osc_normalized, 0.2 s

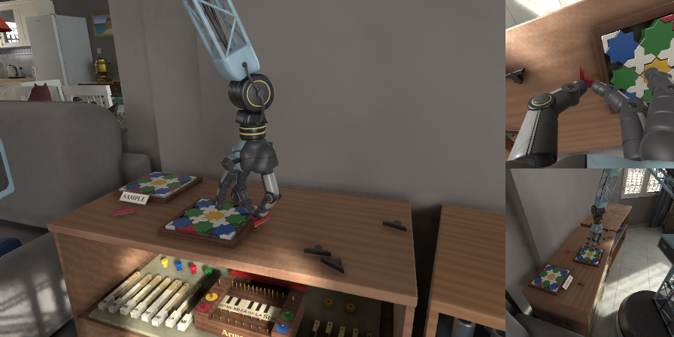R 488 -453 71, 1 -1 -100, 63 78 0, 6, tips 0 -16 176, 30 96 176, 0 13 179, -30 96 176. Base. Camera -278 -477 422, 95 4 -31, 3 -100 -4

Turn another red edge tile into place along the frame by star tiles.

[0.054, 0.211, -0.026, 0.001, -0.003, 0.329, 1.00, 0.000, 0.000, 0.000, 0.000, 0.000, 0.000, 0.000, 0.000, 0.000, 0.000, 0.000, 0.000, 0.000, 0.000, 0.000]
